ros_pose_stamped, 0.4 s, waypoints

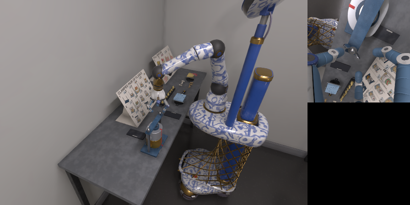R 374 317 224, 0 0 -100, 100 -8 0, 65, tips 0 -42 143, 35 20 142, -35 20 142. Base. Camera 20 1132 902, 35 -74 -58, -90 -43 0
pose: {position: {x: 0.3738, y: 0.3173, z: 0.2242}, orientation: {x: -0.735, y: -0.678, z: 0.000, w: 0.000}}
gripper: {position: 0.0654}
thumb: {thumb_x: 0.0000, thumb_y: -0.0415, thumb_z: 0.1427}
index: {index_x: 0.0350, index_y: 0.0199, index_z: 0.1423}
middle: {middle_x: -0.0349, middle_y: 0.0202, middle_z: 0.1424}
base: {forward: 0.0000, left: 0.0000, turn_left: 0.000}

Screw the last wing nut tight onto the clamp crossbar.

pose: {position: {x: 0.3682, y: 0.3184, z: 0.2279}, orientation: {x: -0.461, y: -0.887, z: -0.001, w: 0.001}}
gripper: {position: 0.0409}
thumb: {thumb_x: 0.0000, thumb_y: -0.0275, thumb_z: 0.1325}
index: {index_x: 0.0242, index_y: 0.0137, index_z: 0.1324}
middle: {middle_x: -0.0241, middle_y: 0.0140, middle_z: 0.1325}
base: {forward: -0.0001, left: 0.0001, turn_left: 0.000}
